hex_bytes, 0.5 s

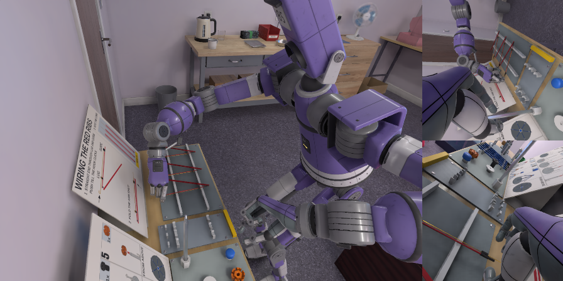R -132 684 585, -7 100 -3, 20 -1 -98, 29, tips 15 17 107, 16 78 108, 6 43 74, -10 41 65. L 110 498 319, -69 69 -21, 29 0 -96, 5, tips 15 -33 124, 15 -61 126, 6 -44 74, -10 -40 66. Base. Camera 710, 4 60 80, 100 -7 0

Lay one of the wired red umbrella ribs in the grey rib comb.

BDF70F756828893947B37800800800800800800800800800800800800800800800800800800F2D800800800800800800800800800800800800800800800
